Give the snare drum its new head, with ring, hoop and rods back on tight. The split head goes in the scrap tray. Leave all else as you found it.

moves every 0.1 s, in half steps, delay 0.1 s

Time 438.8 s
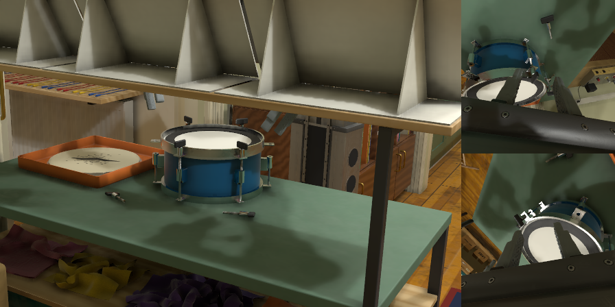C516 R456586654525587458465548580050e419522740 L527593623445584505447470420050e622520610

R463532495515568458500e490540522 L505534451526470507500e525524506
R460556488514562459500e495556511 L493554467521476504500
R458574480513556461500 L482568479517480504500
R454592475514552464500 L474576488514484504500
R453604473514548466500 L471582493512486503500
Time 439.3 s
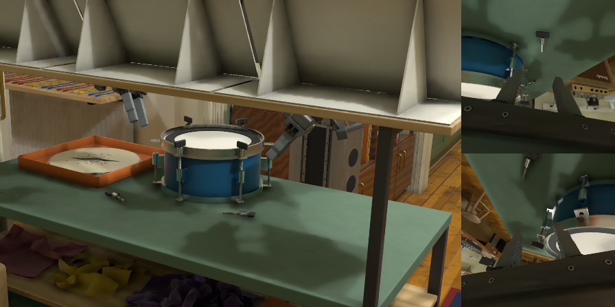C516 R445599651532582453535536587050e417535745 L526607613440579508470488405050e627528611

R453608470513546468500 L469584497511488502500
R453606470512546467500 L469584497511488502500
R456600472513544468500 L471578498511488502500
R460592474512540470500e554540437 L473572497511488502500e464544501
R474564481509528479500e543522447 L482550498508492503500
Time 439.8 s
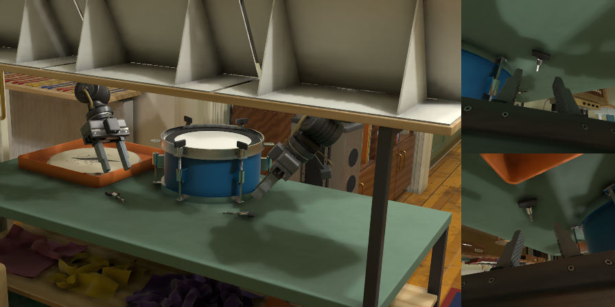C516 R433627643537578449575507565050e426553736 L518629611437577510481498402050e617543611

R488526490e521508475 L493522500
R497502498500502500500e503500495
Re500498500
hold
hold
